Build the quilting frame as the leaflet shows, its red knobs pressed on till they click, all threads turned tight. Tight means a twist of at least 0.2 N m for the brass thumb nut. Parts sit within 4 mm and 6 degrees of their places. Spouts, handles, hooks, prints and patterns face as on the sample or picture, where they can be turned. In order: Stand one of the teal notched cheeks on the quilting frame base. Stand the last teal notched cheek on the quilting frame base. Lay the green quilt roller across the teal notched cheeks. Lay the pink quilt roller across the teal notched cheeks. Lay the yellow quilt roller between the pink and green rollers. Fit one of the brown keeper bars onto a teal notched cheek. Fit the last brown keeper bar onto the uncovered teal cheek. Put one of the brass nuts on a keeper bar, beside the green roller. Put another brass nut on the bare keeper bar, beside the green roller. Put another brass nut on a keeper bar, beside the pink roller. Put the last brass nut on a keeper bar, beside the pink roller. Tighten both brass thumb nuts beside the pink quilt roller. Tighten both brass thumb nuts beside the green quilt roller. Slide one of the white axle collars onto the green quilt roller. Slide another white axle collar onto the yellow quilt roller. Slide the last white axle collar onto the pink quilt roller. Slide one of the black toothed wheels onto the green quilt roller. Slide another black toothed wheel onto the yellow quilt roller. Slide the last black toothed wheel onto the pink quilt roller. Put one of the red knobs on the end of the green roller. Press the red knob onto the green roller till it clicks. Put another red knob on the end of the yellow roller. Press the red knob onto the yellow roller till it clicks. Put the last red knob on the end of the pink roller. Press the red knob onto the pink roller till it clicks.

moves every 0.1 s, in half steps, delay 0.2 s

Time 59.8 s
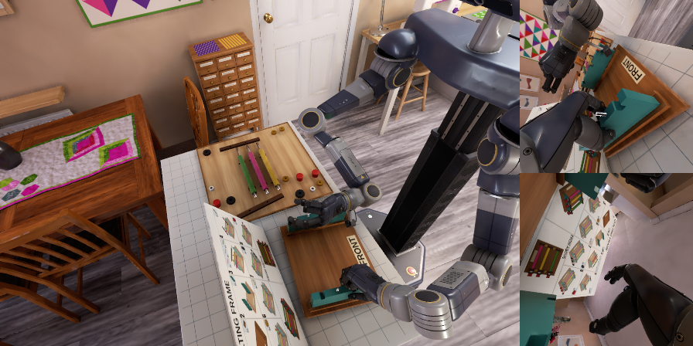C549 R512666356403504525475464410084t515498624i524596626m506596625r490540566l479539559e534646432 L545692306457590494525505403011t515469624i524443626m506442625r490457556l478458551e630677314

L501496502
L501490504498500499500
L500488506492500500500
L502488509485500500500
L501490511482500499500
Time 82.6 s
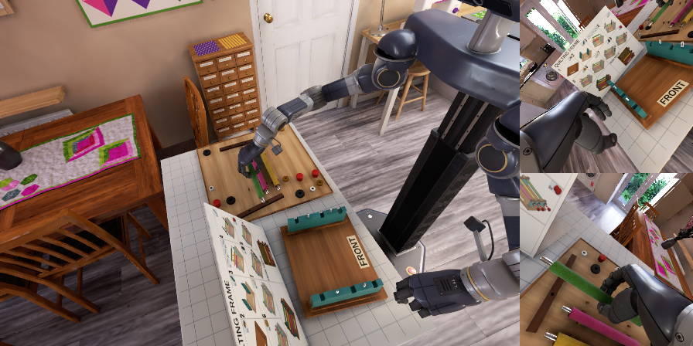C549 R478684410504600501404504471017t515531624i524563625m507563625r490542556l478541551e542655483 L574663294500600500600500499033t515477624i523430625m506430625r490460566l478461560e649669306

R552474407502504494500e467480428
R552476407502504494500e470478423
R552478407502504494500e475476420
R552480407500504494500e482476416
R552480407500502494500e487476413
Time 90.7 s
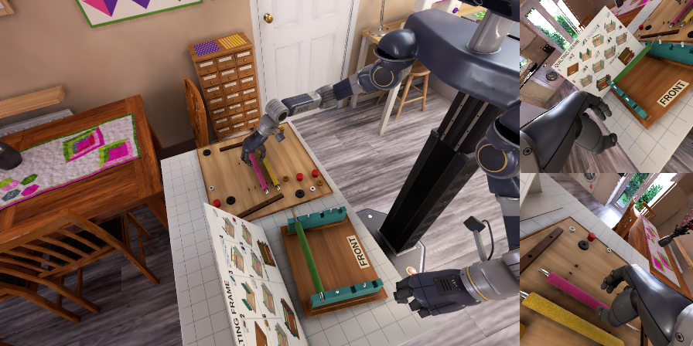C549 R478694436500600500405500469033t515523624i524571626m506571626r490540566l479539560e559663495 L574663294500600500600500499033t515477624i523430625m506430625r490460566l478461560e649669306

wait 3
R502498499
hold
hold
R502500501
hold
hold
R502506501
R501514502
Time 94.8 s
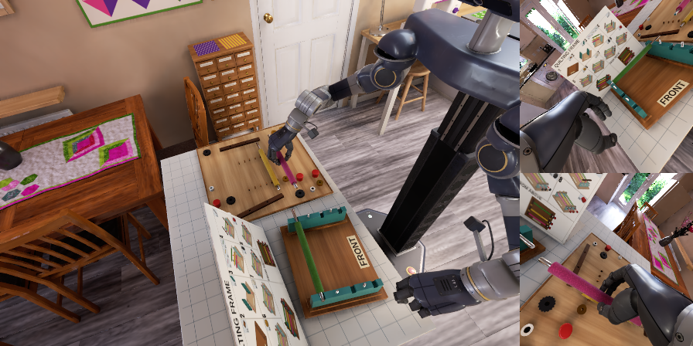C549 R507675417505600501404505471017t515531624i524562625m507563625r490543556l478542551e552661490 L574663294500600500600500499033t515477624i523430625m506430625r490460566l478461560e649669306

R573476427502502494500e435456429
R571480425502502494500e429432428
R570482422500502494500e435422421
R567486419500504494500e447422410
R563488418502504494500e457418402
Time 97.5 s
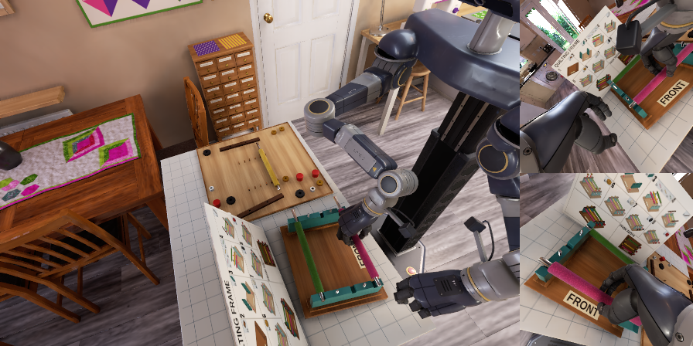C549 R555682340520598504404521481017t515531624i524562625m507563625r490543556l478542551e536625413 L575663294500600500600500499033t515477624i523430625m506430625r490460566l478461560e649669306

hold
R501498502502502501500
R501500502504504501500
R501504502
R501510502
R501516502
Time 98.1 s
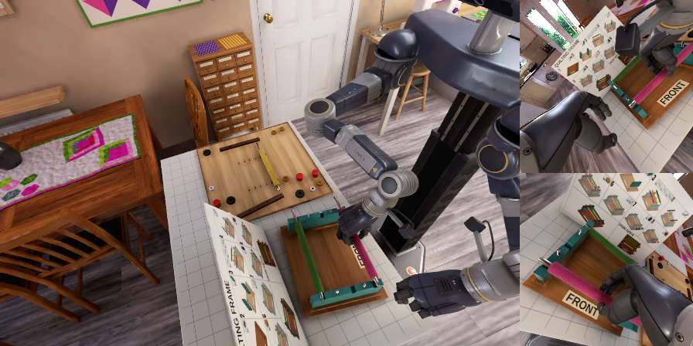C549 R555683340520598505404521483017t515531624i524562625m507563625r490543556l478542551e536625413 L575663294500600500600500499033t515477624i523430625m506430625r490460566l478461560e649669306

R501518502t503520493
R501518502
R501514502
R501508502
hold
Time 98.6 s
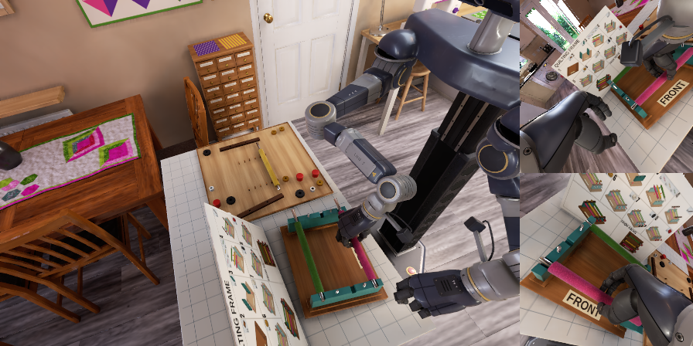C549 R555687340520598505404521483017t515531624i524562625m507563625r490543556l478542551e537628413 L575663294500600500600500499033t515477624i523430625m506430625r490460566l478461560e649669306

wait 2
Rt501510497i499495498m500495498
Rt499500500i500499500m500499500
Rt500499500i500502500m500502500
Rt500498500i500503500m500503500
Rt500498500i500503500m500503500
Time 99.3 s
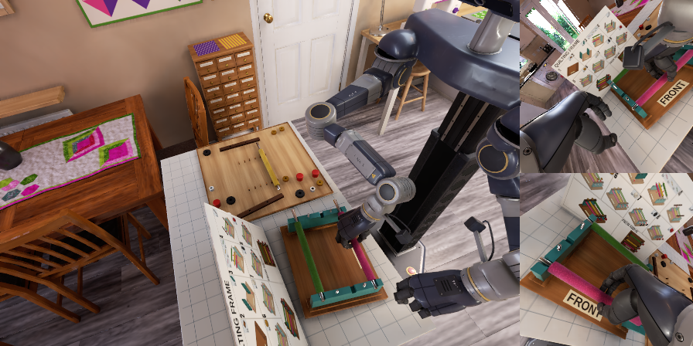C549 R555688340520598505404521483018t515530624i524563625m507563625r490543556l478542551e537628413 L575663294500600500600500499033t515477624i523430625m506430625r490460566l478461560e649669306

hold
Ri500502500m500502500r500498502l501499502
Rr500499504l500499503
Rt501499500r500498507l501498506
Ri500501500l500499504
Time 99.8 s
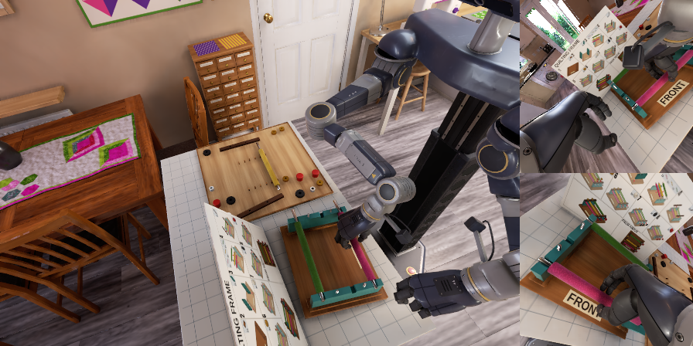C549 R555688340520598505404521483025t514527624i524567625m507567625r490542557l478541552e537628413 L575663294500600500600500499033t515477624i523430625m506430625r490460566l478461560e649669306

Rt500499500r500500504l500500503
Rr500500502l500500502
Rr500500502
R501494502
R501482502r500500502l501500501
R501468504t500497500i500503500m499503500
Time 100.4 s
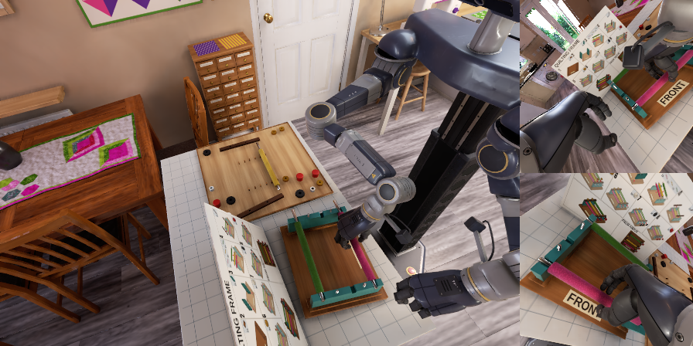C549 R555688340520598505404521483027t515526624i524568625m507568625r490541564l478540558e537628413 L575663294500600500600500499033t515477624i523430625m506430625r490460566l478461560e649669306

R498454508r500499501e493472502
R488450521l500499501
R475452545499498502500m500501500
R460460568499498504500
R449468583498498506500e459484584
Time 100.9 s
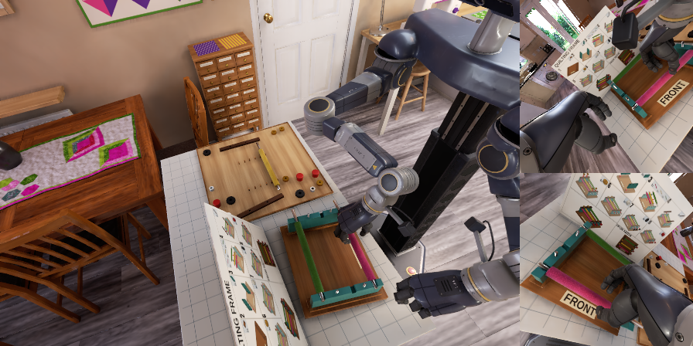C549 R553678343520598505404520483032t515523624i524571625m506570625r490540566l478539559e533622417 L575663294500600500600500499033t515477624i523430625m506430625r490460566l478461560e649669306

R443478592498496506500l501500500e462486597
R442486594499496504500e468488605
R443492592499496504500
R443494592500496506500
R443496592498496506500e497494612
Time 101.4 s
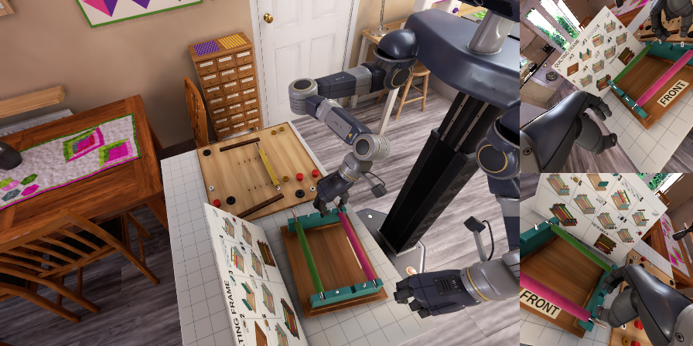C549 R538671366515599504403515479033t515523624i524571625m506571625r490540566l479539560e524620444 L574664294500600500600500500033t515477624i523430625m506430625r490460566l478461560e649670305

R444500594498496506500
R444504594
R442508594499496504500e528502612
R443510592498496506500e537500610
R443510592498496506500e546504607
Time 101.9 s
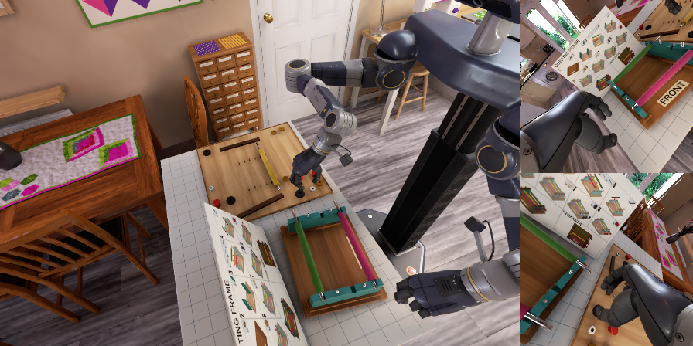C549 R523671388511599503404511476033t515523624i524571625m506571625r490540566l479539560e525620470 L575663294500600500600500499033t515477624i523430625m506430625r490460566l478461560e649670306

R443514592498498506500e554506603
R443516592498498506500e559508592
R444522592498496506500e563514578
R445526590498496506500e564516568
R446532587498498506500e560512559
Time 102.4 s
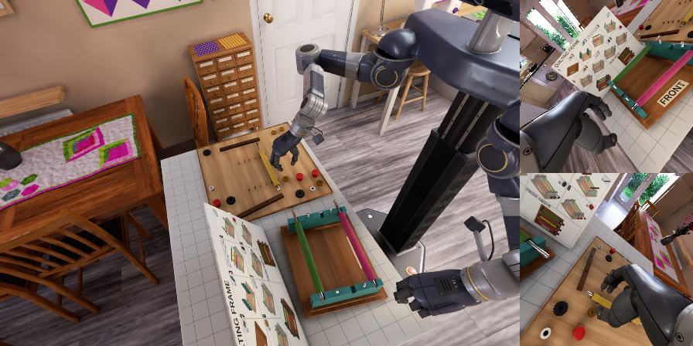C549 R505676416505600502404505472033t515523624i524571625m506571625r490540566l479539560e542622503 L575663294500600500600500499033t515477624i523430625m506430625r490460566l478461560e649669306

R447540583498498506500e552512544
R455548570499496504500
R469554551499498504500
R483550530
R494536513499500502500
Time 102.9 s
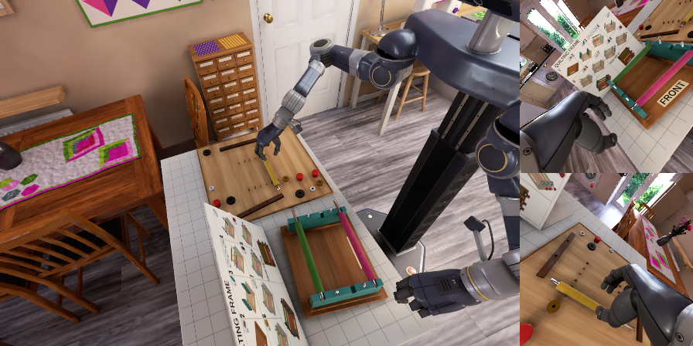C549 R492685436501600500405501469033t515523624i524571625m506571625r490540566l479539560e554625513 L575663294500600500600500499033t515477624i523430625m506430625r490460566l478461560e649669306

R501520502
R504508501
hold
hold
hold
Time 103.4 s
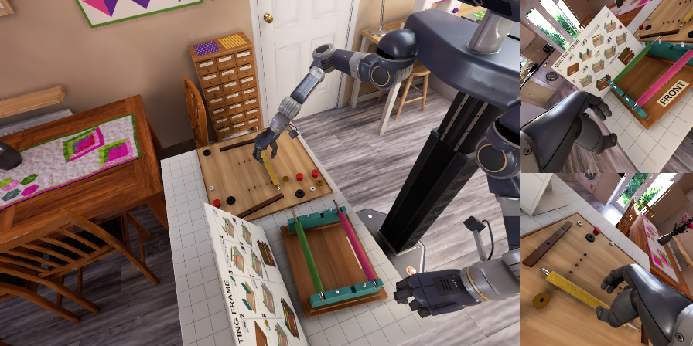C549 R490694440500600500405500469033t515523624i524571625m506571625r490540566l479539560e557631514 L574663294500600500600500499033t515477624i523430625m506430625r490460566l478461560e649669306

hold
R501498498
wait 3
R502506501
R502516501
R502526501
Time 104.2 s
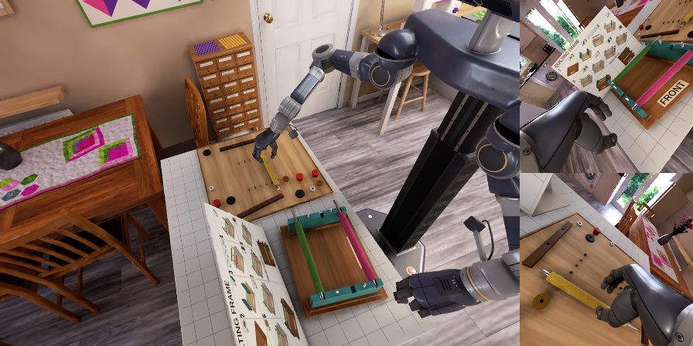C549 R489694440500600500405500469033t515523624i524571625m506571625r490540566l479539560e557631514 L574663294500600500600500499033t515477624i523430625m506430625r490460566l478461560e649669306

R502532501e498514493
R502534501
R502532501t500503500i500496500m500495500
R502526501t500511500i500488500m500489500
R501516502t501504499i499498499m500498499
